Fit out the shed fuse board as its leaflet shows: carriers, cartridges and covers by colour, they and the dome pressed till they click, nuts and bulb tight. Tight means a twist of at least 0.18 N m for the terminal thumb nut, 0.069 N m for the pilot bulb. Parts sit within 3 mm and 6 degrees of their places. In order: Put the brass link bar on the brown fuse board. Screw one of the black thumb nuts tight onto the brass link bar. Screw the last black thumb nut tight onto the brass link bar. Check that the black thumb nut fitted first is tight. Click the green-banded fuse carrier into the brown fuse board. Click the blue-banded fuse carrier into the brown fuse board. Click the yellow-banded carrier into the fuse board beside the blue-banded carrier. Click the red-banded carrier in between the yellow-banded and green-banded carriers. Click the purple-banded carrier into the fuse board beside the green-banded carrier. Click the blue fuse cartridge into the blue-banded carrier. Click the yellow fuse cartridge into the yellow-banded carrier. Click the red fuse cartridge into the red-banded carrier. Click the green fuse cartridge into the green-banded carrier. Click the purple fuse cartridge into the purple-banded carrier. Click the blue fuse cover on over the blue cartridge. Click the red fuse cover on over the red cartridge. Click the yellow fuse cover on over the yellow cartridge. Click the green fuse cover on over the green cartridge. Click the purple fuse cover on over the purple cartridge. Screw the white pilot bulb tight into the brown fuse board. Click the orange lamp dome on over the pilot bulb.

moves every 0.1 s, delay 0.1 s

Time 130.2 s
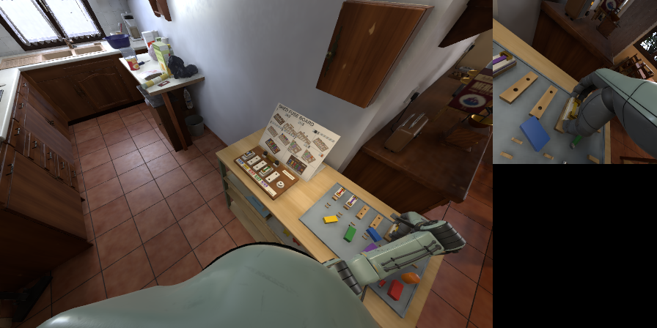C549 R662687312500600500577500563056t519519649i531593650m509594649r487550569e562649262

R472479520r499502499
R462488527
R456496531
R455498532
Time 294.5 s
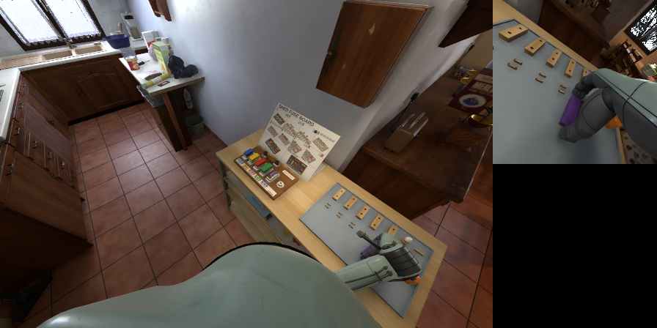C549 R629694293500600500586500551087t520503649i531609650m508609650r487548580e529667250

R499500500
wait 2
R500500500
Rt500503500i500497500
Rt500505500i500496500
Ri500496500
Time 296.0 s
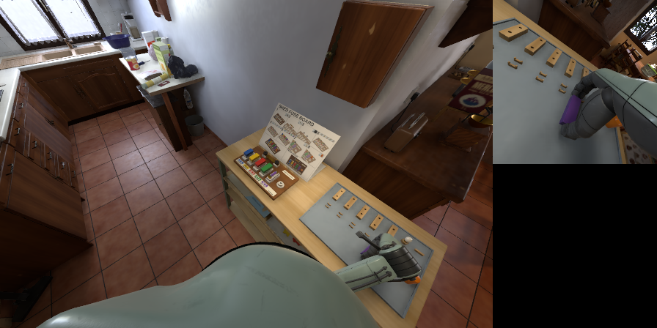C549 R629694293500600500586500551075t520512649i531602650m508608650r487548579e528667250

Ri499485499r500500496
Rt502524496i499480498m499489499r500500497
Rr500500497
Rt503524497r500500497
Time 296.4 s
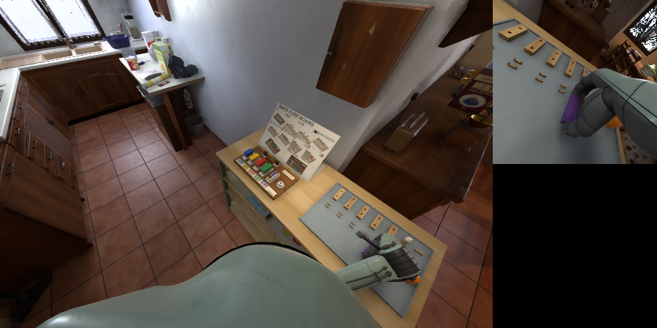C549 R629694293500600500586500551069t518515649i531603650m508604650r487548574e528667250

Rr500501497
hold
R499499499r500501497
R499495499
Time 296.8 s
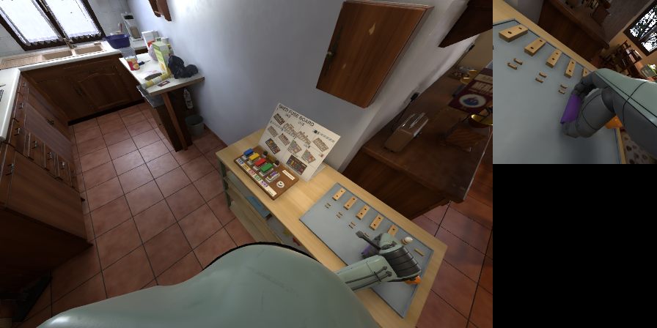C549 R629694293500600500586500551069t519514649i531602650m508604650r487549570e528667250

R500490500
R500486500t504525497i498482499r499501498
R494484507
R483482518
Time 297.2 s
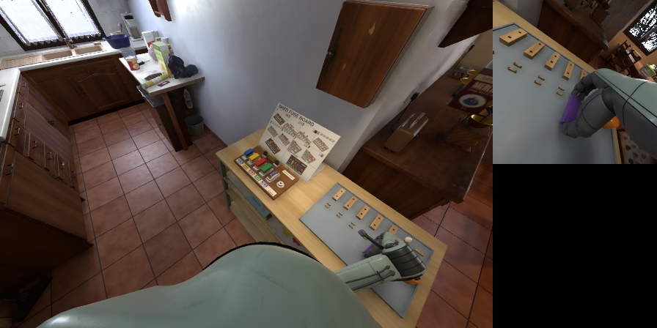C549 R628688294500600500586500551069t520514649i531602650m508603650r486550568e530667251

R472484529500499500500t503526496m500491499r500502500
R465489535500498500500
R462494538500498500500
R462495539500498500500
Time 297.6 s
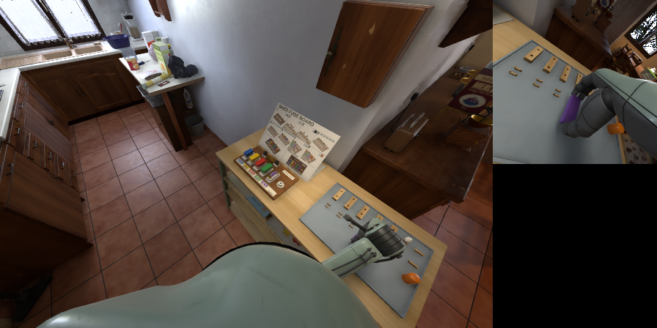C549 R613683308501600500585499553069t521514649i531602650m508603650r486552568e524668253

R462495538500498501500
R462494538500498501500
R462494539500498501500
R462495539500498501500
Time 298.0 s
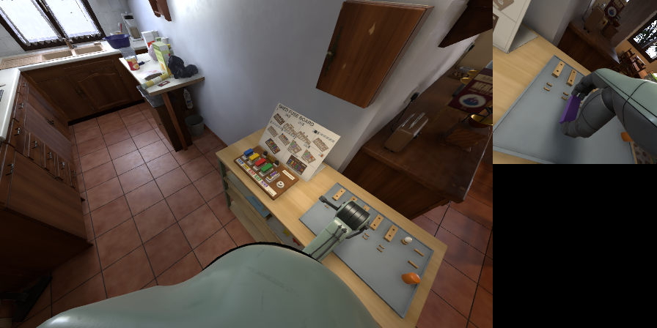C549 R596681325500600499583500555069t521514649i531602650m508603650r486552568e519669257

R463494538501498500500
R462494538501498500500
R462494538500498501500t501526496
R462495538500498501500
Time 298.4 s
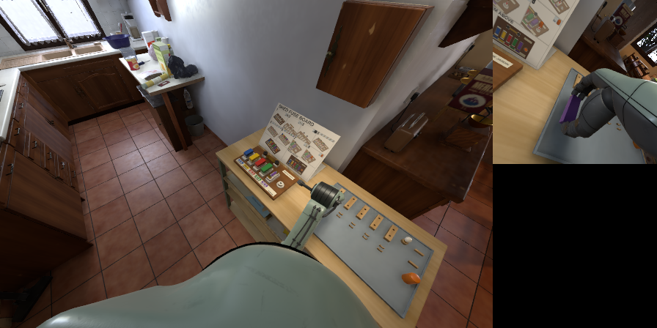C549 R579678342501600499582500557069t521514649i531602650m508603650r486552568e516668263

R462495538500498501500
R463494539501498501500
R462494539501498500500
R462494538500498500500
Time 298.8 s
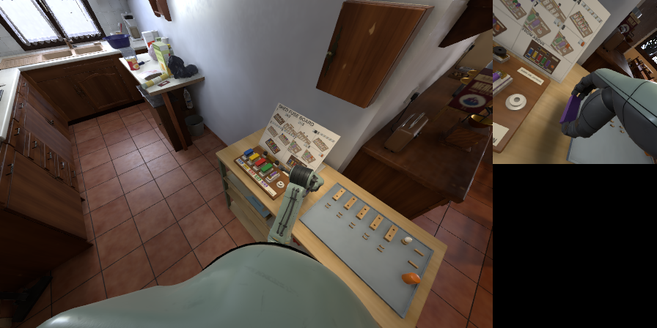C549 R565676357500600500581500559069t520514649i531602650m508603650r486552568e514667269

R462495538500498501500
R462494538501498501500
R462495538501498500500
R462496538500498500500
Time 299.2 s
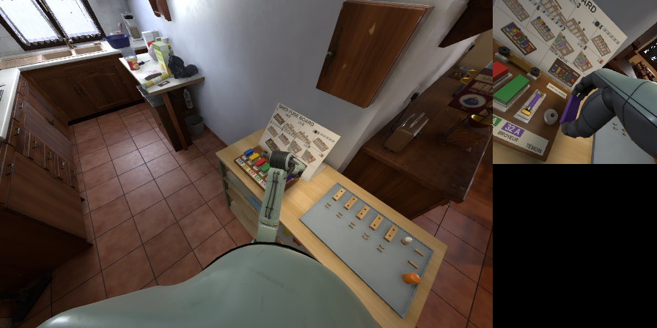C549 R546674376501600500579500561069t520514649i531602650m508603650r486552568e510662283

R467500533500498501500
R476506524
R487508513
R496504505501499500500
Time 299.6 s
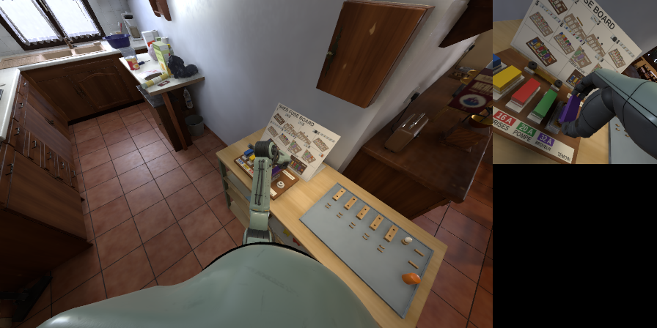C549 R535675387500600499578501563069t520514649i531602650m508603650r486552568e506659290

hold
hold
hold
hold
hold
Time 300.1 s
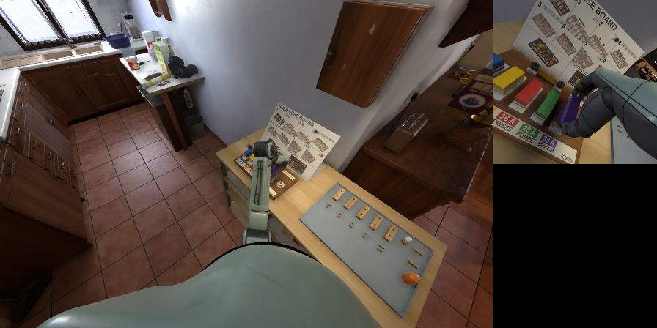C549 R535676387500600500577500563069t520514649i531602650m508603650r486552568e506659290

hold
R499504498
R498507497
R499508498
R501508499
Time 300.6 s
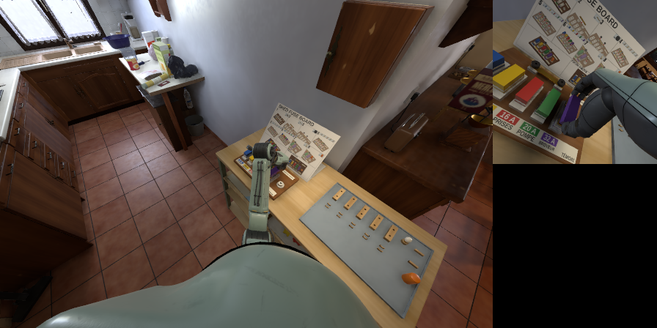C549 R534678387500600500577500563069t520514649i531602650m508603650r486552568e506660288

R500507500
R499505501
R499503502
R499502501
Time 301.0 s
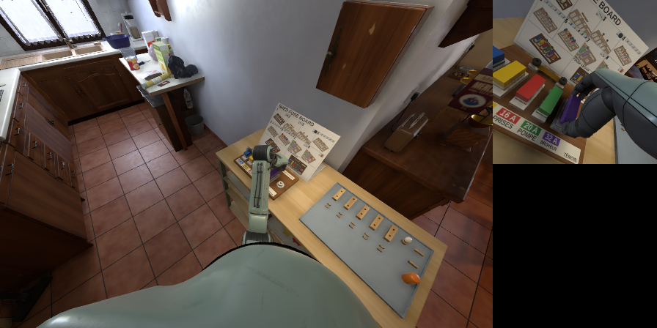C549 R534680387500600500577500563069t520514649i531602650m508603650r486552568e506660287

R499502500
R500504500
R501507499
R501509499
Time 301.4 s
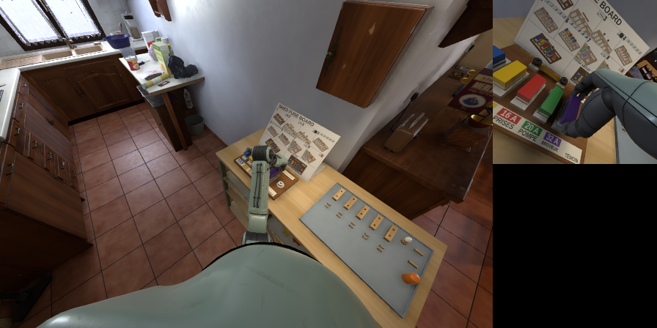C549 R534681387500600500577500563069t520514649i531602650m508603650r486552568e506661287

R501511499
R501508500
R500506500
R500506500
